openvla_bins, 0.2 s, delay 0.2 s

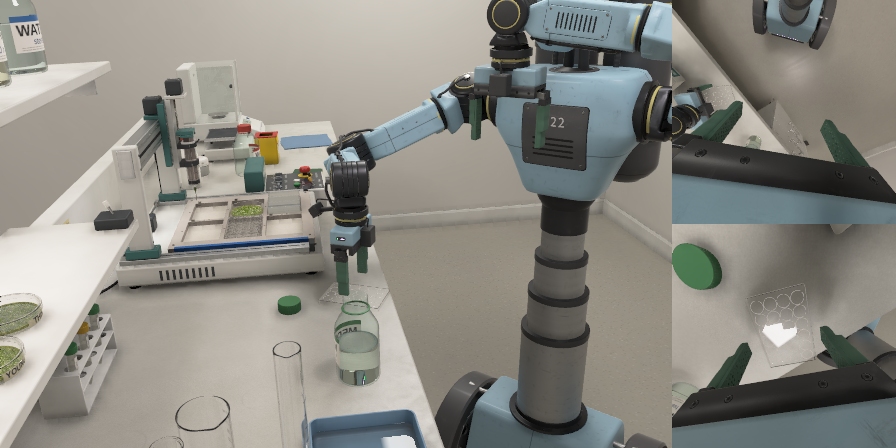R 35 109 1266, 5 94 35, 37 -34 86, 97. L 302 -155 1103, 5 93 36, 76 20 -62, 110. Camera 1459, -5 -93 -36

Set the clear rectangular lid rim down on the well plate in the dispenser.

128 135 131 128 128 128 218 128 128 128 128 128 128 255
